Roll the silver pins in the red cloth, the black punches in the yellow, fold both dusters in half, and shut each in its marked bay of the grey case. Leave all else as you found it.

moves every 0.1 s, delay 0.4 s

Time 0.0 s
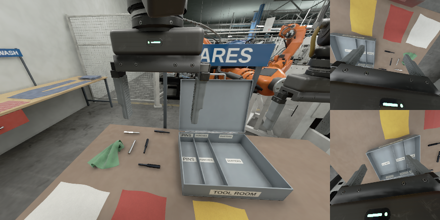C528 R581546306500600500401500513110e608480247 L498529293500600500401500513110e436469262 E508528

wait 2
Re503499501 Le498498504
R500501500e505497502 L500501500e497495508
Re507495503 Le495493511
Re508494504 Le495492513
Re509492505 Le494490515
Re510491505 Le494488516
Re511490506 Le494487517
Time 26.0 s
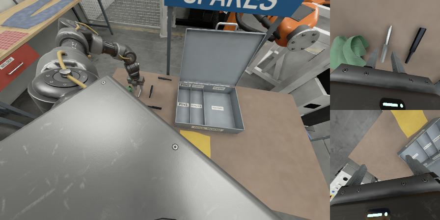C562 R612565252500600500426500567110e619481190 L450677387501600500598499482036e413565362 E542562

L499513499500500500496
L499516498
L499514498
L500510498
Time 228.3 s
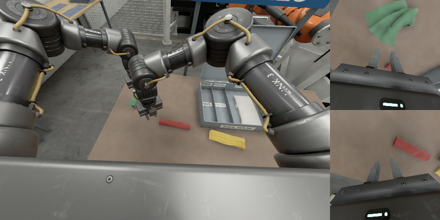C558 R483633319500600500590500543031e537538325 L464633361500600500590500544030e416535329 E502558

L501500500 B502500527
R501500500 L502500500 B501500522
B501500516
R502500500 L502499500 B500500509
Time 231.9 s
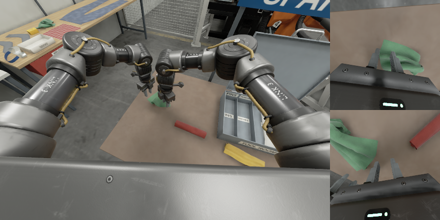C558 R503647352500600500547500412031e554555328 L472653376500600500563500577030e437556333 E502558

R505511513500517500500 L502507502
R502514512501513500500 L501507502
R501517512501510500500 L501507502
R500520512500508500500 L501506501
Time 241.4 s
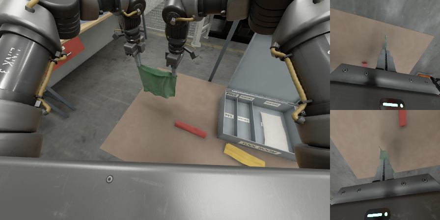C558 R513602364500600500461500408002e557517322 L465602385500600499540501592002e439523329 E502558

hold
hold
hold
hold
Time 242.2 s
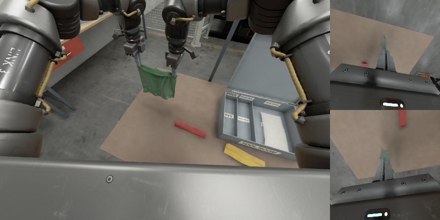C558 R513602364500600500461500408002e557517322 L465602385500600499540501592002e439523329 E502558

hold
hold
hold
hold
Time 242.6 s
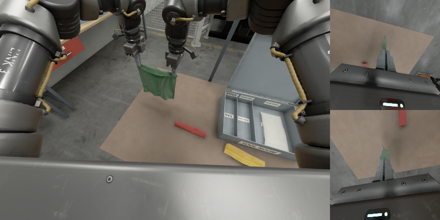C558 R513602364500600500461500408002e557517322 L465602385500600499540501592002e439523329 E502558

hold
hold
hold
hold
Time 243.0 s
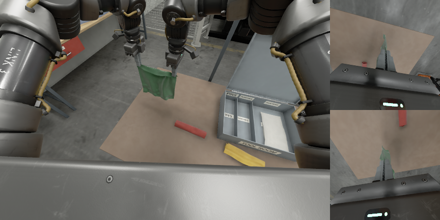C558 R513602364500600500461500408002e557517322 L465602385500600499540501592002e439523329 E502558

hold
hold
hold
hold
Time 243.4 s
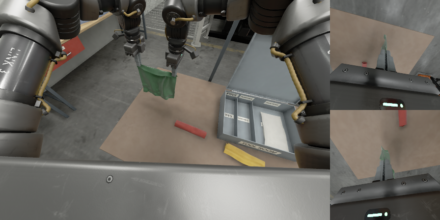C558 R513602364500600500461500408002e557517322 L465602385500600499540501592002e439523329 E502558

R501500500 L499500500
R502502500 L499501501
R503503500 L498503502
R503504500 L499504502
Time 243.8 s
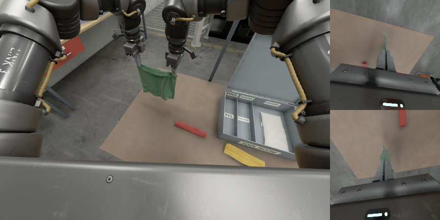C558 R513602364500600500461500408002e557517322 L465602385500600499540501592002e439523329 E502558

R503503501 L499503502
R503503501 L498503502
R503503501 L498503502
R502504500 L498503502
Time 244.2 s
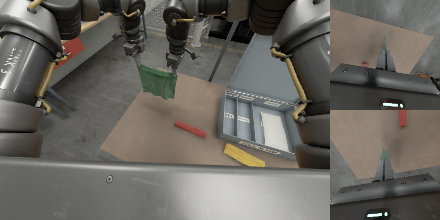C558 R514603364500600500461500408002e558518322 L464603386500600499540501592002e439524330 E502558

R503504500 L499503502
R503503500 L498504502
R500499500 L500499500
L500497499
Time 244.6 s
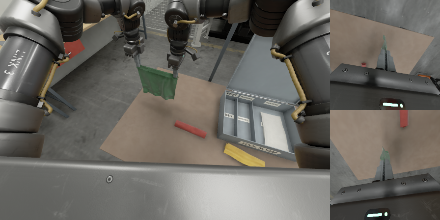C558 R515604365500600500461500408002e558518323 L464604387500600499540501592002e440525330 E502558

hold
hold
hold
hold
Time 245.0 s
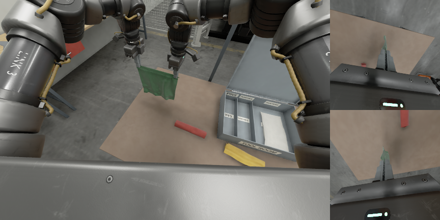C558 R515605365500600500461500408002e558519323 L464604387500600499540501592002e440525330 E502558

hold
hold
hold
hold
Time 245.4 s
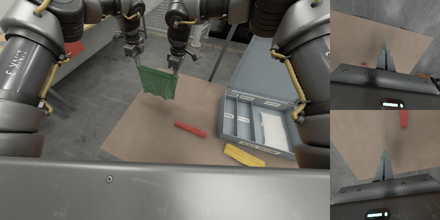C558 R515605365500600500461500408002e558519323 L464604387500600499540501592002e440525330 E502558

hold
R500502499 L499501499
R499510497 L498510497501500500500
R497519494501501500500 L497519494
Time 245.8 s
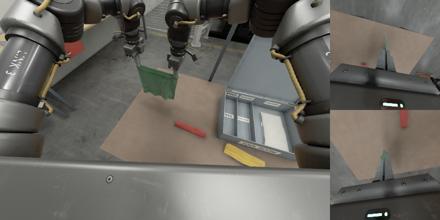C558 R515604365500600500461500408002e559519323 L464604387500600499540501592002e440525330 E502558

R495523493 L496523493
R495523491 L495523492
R494521489499500500500 L495522489
R494521486 L494521486499500501500
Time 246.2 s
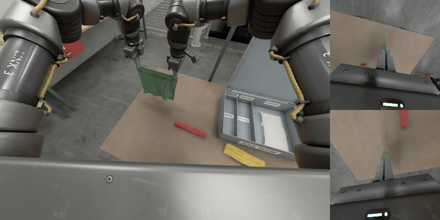C558 R514608364500600500460500408002e559521324 L463608386500600500540500592002e436527331 E502558

R493519484499500501500 L493519484
R493518483498500501500 L493518483499500501500
R493518483 L493518483499500500500
R493518483 L493518483498500500500
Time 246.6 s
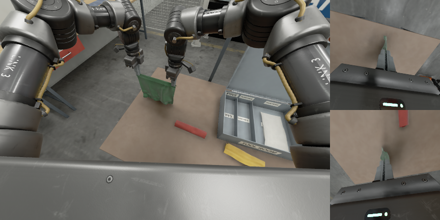C558 R512618359500600500460500408002e559527325 L461618381500600500540500592002e429531331 E502558

R493518484499500501500 L492518483
R493518484498500501500e499511502 L493518484499500501500
R493518483e496509501 L493518483498500501500
R493518483498500501500 L493518483498500501500
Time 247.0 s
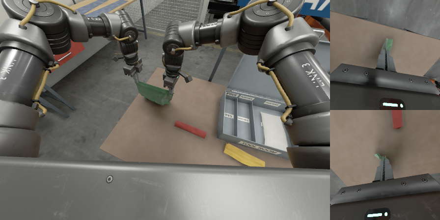C558 R509626352499600498460498408002e560533327 L458626374499600498540502592002e422535331 E502558

R493518483 L492518483
R493517484498501501500 L492518484498500501500
R493518483 L493518484e492507499
R493518483498500500500 L493518483498500501500
